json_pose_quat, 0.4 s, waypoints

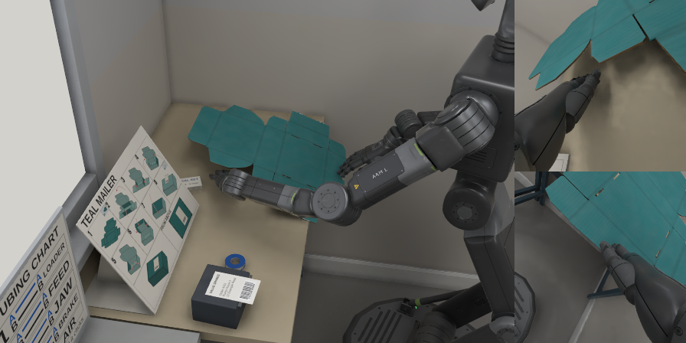R 301 -145 791, -7 -4 -100, 89 44 -8, 30, tips 55 104 74, 27 143 97, 5 154 102, -17 145 98, -40 123 85. L 624 224 809, 29 -3 -96, -57 80 -19, 29, tips 56 -104 74, 26 -142 99, 4 -153 102, -18 -145 98, -40 -120 89. Base. Camera -143 1342 1901, 41 -70 -59, -86 -51 1
{"right": {"position": [0.301, -0.145, 0.791], "rotation": [0.019, -0.527, -0.849, 0.035], "gripper": 0.030, "thumb": [0.055, 0.104, 0.074], "index": [0.027, 0.143, 0.097], "middle": [0.005, 0.154, 0.102], "ring": [-0.017, 0.145, 0.098], "little": [-0.040, 0.123, 0.085]}, "left": {"position": [0.624, 0.224, 0.809], "rotation": [0.133, -0.313, 0.939, -0.060], "gripper": 0.029, "thumb": [0.056, -0.104, 0.074], "index": [0.026, -0.142, 0.099], "middle": [0.004, -0.153, 0.102], "ring": [-0.018, -0.145, 0.098], "little": [-0.040, -0.120, 0.089]}, "base": [0.000, 0.000, 0.000]}

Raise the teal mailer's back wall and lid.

{"right": {"position": [0.301, -0.145, 0.790], "rotation": [0.020, -0.527, -0.849, 0.037], "gripper": 0.029, "middle": [0.005, 0.153, 0.102], "little": [-0.040, 0.122, 0.085]}, "left": {"position": [0.647, 0.177, 0.805], "rotation": [0.139, -0.303, 0.940, -0.078], "index": [0.026, -0.144, 0.096], "ring": [-0.018, -0.145, 0.097], "little": [-0.040, -0.123, 0.085]}, "base": [0.000, 0.000, -0.001]}
